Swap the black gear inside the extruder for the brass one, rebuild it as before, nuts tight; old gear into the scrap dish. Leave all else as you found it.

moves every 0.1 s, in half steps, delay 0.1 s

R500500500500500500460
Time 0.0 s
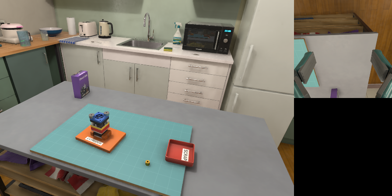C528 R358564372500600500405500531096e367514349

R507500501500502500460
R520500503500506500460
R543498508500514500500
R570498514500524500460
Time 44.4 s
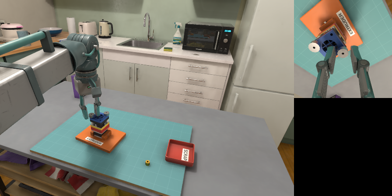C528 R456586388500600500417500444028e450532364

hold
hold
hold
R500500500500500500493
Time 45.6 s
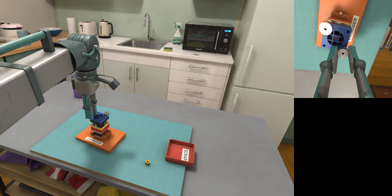C528 R456586388500600500505500400019e450532364

R500500500500350500500
R500500500500350500500
R500498500500378500500
R500492500500422500500
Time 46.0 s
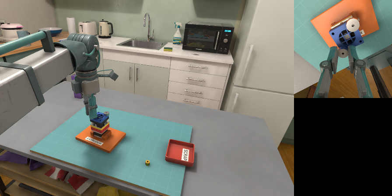C528 R456586388500600500577500436019e450532364

hold
R500494500
hold
hold
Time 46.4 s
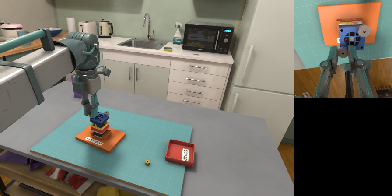C528 R456585388500600500590500456019e450531364

hold
R500488500500516500500
R503476506500534500500
R507472521500560500500
R513478541500584500500
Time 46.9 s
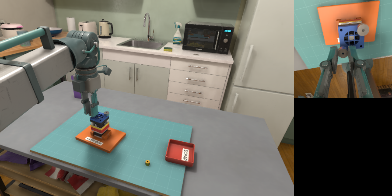C528 R456583388500600500585500447019e451529365

R519492560500608500500
R524506573500626500500
R528518586500638500500
R533528596500642500500
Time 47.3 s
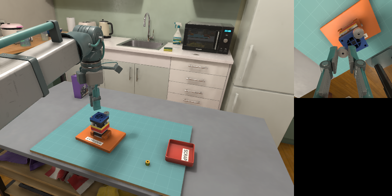C528 R459582398500600500540500408019e454528376

R533534596501644499500
R531536591501644499500
R527536579500646500500
R524540570500646500500
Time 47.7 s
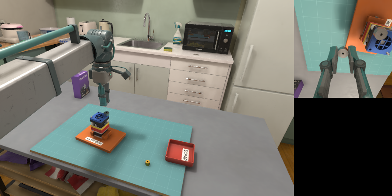C528 R464586411500600500472500404019e458532387

R521556565500646500500
R521572562500644500500
R518586553500640500500
R513590541500630500500
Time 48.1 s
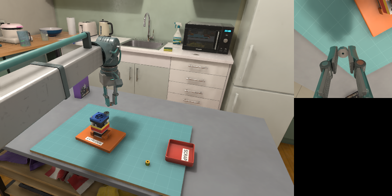C528 R468596423500600500407500463019e462542400

R507576524500604500500
R503556511500574500500
R501534504501546499500
hold
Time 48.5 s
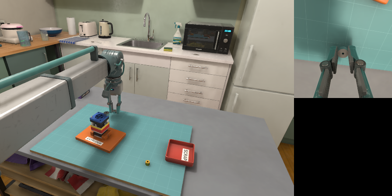C528 R469607427500600500401500515019e463550404

R500506500500512500500
hold
hold
hold
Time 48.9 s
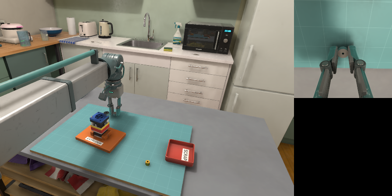C528 R469610428500600500403500526019e463552404

hold
R500502500
R501506501
R501510501
R500512500
R500514500
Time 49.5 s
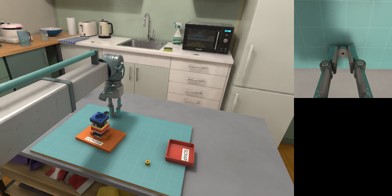C528 R470610428500600500403500526019e463553404

R500514500
R500500500
hold
hold
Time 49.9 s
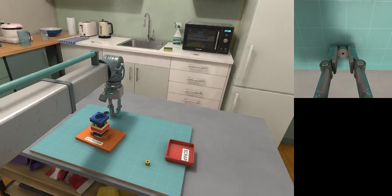C528 R470611428500600500403500526019e463553404

hold
hold
hold
R500500500500500500517
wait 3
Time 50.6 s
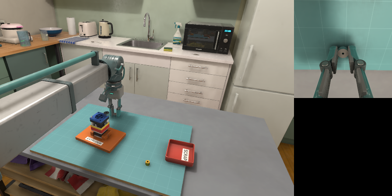C528 R470611428500600500403500526026e463554404

hold
hold
R500498500
R500490500500508500500
R500476500500516500500
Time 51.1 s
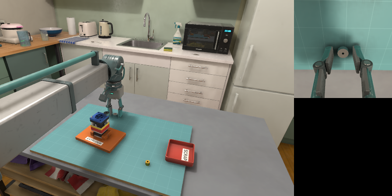C528 R470611428500600500404500527036e463553404

R500454500500532500500
R500432497500550500500
R498408487500568500500
R500392475500584500500
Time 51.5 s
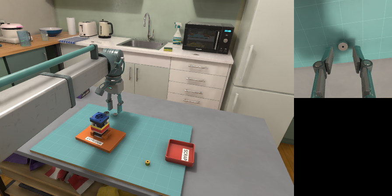C528 R470601427500600500413500549036e463545403

R499388455500596500500
R499396435500606500500
R497414414500612500500
R497430397500614500500
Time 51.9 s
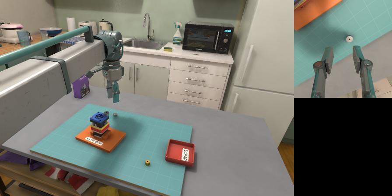C528 R469586420500600500446500584036e463533398

R497446385500610500500
R497460383500606500500
R495476395500594500500
R496492415499580501500
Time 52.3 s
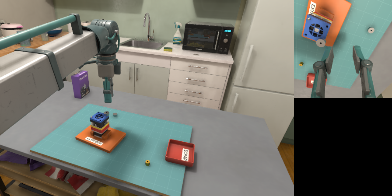C528 R469577400500600501510499600036e461524376

R496508443499560501500
R499516466499542501500
R501516484500524500500
R501512493
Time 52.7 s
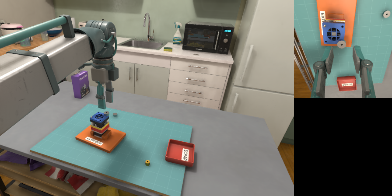C528 R468578392500600500537500593036e461525369

hold
hold
hold
hold
R500504500500516500500
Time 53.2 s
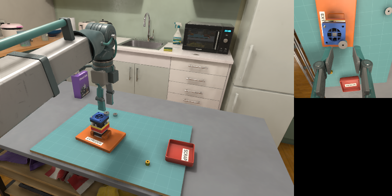C528 R469579392500600500539500592036e461526368

R500508500500534500500
R499514501500562500500
R499518501500588500500
R500522500500608500500
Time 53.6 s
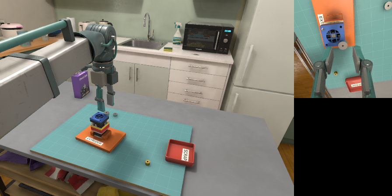C528 R468580392500600500558500582036e461527368

R500524500500618500500
R500526500500620500500
R500526500500614500500
R500522500500596500500
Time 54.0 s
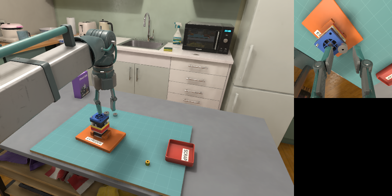C528 R468584392500600500595500531036e461531368

R500516500500572500500
R500508500500544500500
hold
hold
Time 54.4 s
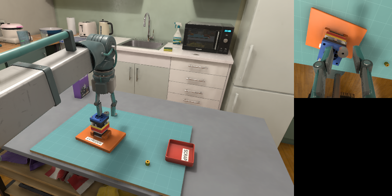C528 R468587392500600500600500493036e461533369

hold
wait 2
R500500500500500500473
hold
hold
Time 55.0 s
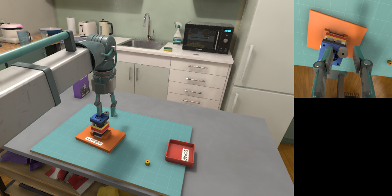C528 R468587392500600500600500491035e461533368

hold
hold
hold
hold
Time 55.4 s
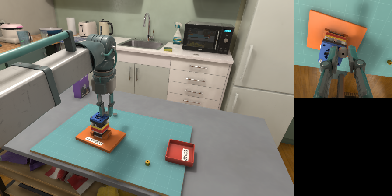C528 R468587392500600500600500491018e461533368

hold
R500500500500482500500
R500500500500448500500
R500500500500436500500
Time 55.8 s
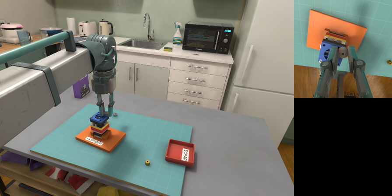C528 R468587392500600500600500495018e461533368

R500500500500450500500
hold
hold
hold
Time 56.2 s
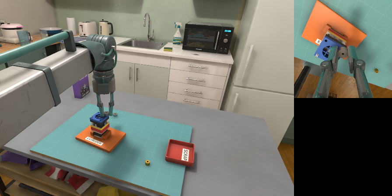C528 R468587392500600500598500521018e461533368

hold
R500500500500456500500
R500500500500412500500
R500500500500378500500
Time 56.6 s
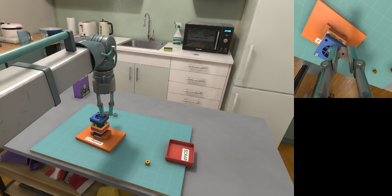C528 R468587392500600500595500532018e461533368

R500500500500364500500
R500500500500360500500
R500500500500358500500
R500500500500358500500
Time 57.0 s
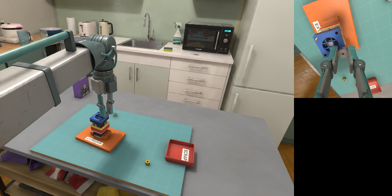C528 R468587392500600500548500588018e461533368

R500500500500358500500
R500500500500358500500
R500500500500358500500
R500500500500358500500
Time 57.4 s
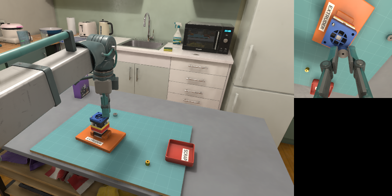C528 R468587392500600500481500598018e461533368

R500500500500358500500
R500500500500356500500
R500500500500356500500
R500500500500358500500
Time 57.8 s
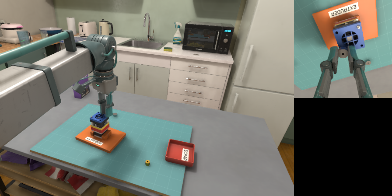C528 R468587392500600500417500555018e461533369

R500500500500358500500
R500500500500358500500
R500500500500358500500
R500500500500358500500
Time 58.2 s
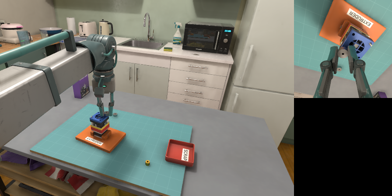C528 R468587392500600500405500470018e461533369

R500500500500358500500
R500500500500356500500
R500500500500356500500
R500500500500358500500
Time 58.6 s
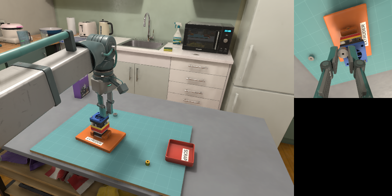C528 R468587392500600500455500411018e461533369

R500500500500358500500
R500500500500358500500
R500500500500358500500
R500500500500358500500
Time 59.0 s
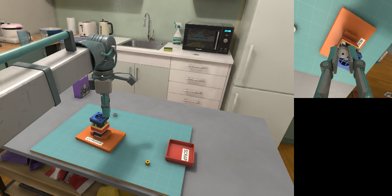C528 R468587392500600500531500405018e461532369

R500500500500364500500
R500500500500400500500
hold
hold
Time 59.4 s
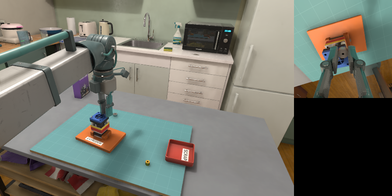C528 R468587392500600500584500446018e461532369

hold
hold
hold
R500500500500510500510
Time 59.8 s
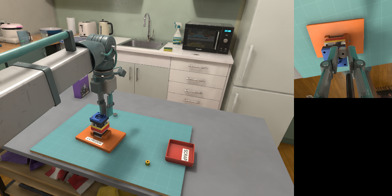C528 R468587392500600500587500450018e461532369

R500500500500524500500
R500500500500562500500
R500500500500600500500
R500500500500628500500
